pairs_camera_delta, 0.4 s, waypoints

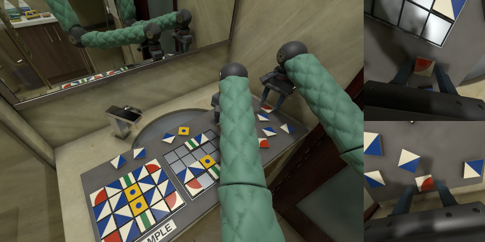R 380 -77 707, 3 71 70, -56 -57 60, 54. L 167 9 665, 3 71 70, -69 -49 53, 54. Camera 510, -3 -71 -70

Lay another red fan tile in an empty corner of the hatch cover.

R: position x=+0 y=+0 z=+0 | L: position x=+0 y=+0 z=+0 rotation rx=+0.1 ry=-0.3 rz=-0.4 grip=-19
